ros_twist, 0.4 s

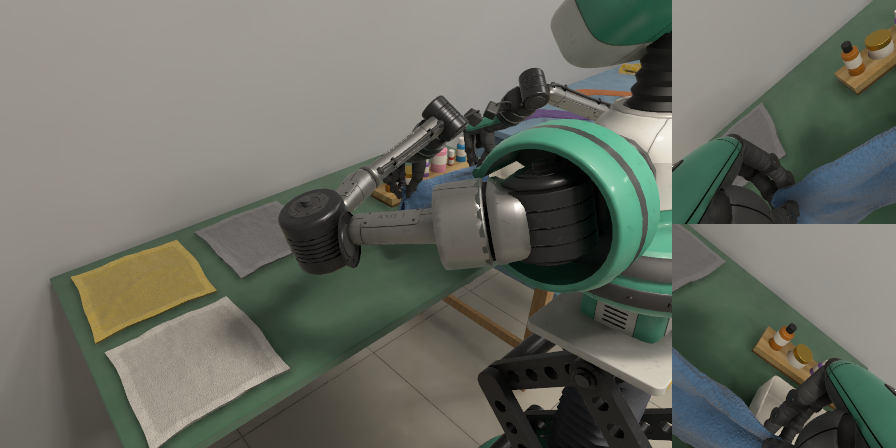R 425 -188 205, 0 0 -100, 100 -4 0, 0, tips 18 33 124, 24 48 125, 6 46 125, -10 43 56, -22 42 51. L 434 33 203, 0 0 -100, -100 4 0, 0, tips 18 -46 121, 24 -60 126, 5 -56 123, -10 -43 56, -22 -42 51. Base. Camera -197 693 694, 68 -51 -53, -62 -78 -4

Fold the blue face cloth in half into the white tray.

right_twist: {linear: {x: 0.000, y: 0.000, z: 0.000}, angular: {x: 0.00, y: 0.00, z: 0.00}}
right_gripper: {position: 0.000}
right_thumb: {thumb_x: 0.000, thumb_y: 0.000, thumb_z: 0.000}
right_index: {index_x: 0.000, index_y: 0.000, index_z: 0.000}
right_middle: {middle_x: 0.000, middle_y: 0.000, middle_z: 0.000}
right_ring: {ring_x: 0.000, ring_y: 0.000, ring_z: 0.000}
right_little: {little_x: 0.000, little_y: 0.000, little_z: 0.000}
left_twist: {linear: {x: 0.000, y: 0.000, z: 0.000}, angular: {x: 0.00, y: 0.00, z: 0.00}}
left_gripper: {position: 0.000}
left_thumb: {thumb_x: 0.000, thumb_y: 0.000, thumb_z: 0.000}
left_index: {index_x: 0.000, index_y: 0.000, index_z: 0.000}
left_middle: {middle_x: 0.000, middle_y: 0.000, middle_z: 0.000}
left_ring: {ring_x: 0.000, ring_y: 0.000, ring_z: 0.000}
left_little: {little_x: 0.000, little_y: 0.000, little_z: 0.000}
cmd_vel: {linear: {x: -0.031, y: -0.236}, angular: {z: -0.004}}
